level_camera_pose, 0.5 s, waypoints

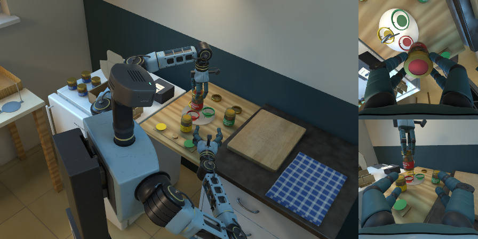R 175 994 1107, 8 0 100, 100 0 -8, 75, tips 19 -46 131, 19 46 131, -19 46 131, -19 -46 131. L 142 948 1337, -1 100 -1, 21 -1 -98, 39, tips 19 28 130, 19 -27 130, -19 -31 131, -19 31 131. Base. Camera 1158, 3 64 77, 100 -5 0
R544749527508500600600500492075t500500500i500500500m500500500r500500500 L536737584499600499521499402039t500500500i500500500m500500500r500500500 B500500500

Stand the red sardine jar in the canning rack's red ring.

R544749527508500600600500492076m500501500 L532749598500600500570500428024t500494499i501511498m501515497r501484496
